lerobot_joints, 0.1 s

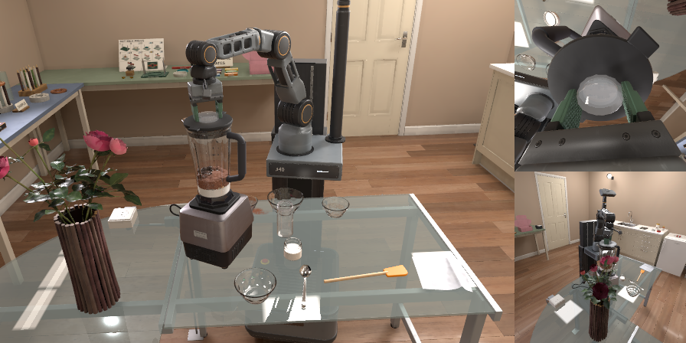R joints 30 20 72 0 89 -60, 472 -238 519, -1 0 -100, 50 -86 -1, 63. Torso joints 587. Base. Camera 1635 140 927, -88 -17 -45, -18 98 -3
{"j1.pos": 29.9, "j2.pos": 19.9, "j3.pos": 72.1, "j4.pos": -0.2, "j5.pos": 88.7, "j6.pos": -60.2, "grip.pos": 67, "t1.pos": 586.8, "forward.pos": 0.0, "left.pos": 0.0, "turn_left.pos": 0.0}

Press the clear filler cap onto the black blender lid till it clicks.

{"j1.pos": 29.9, "j2.pos": 19.9, "j3.pos": 71.9, "j4.pos": -0.2, "j5.pos": 88.8, "j6.pos": -60.2, "grip.pos": 87, "t1.pos": 586.9, "forward.pos": 0.0, "left.pos": 0.0, "turn_left.pos": 0.0}
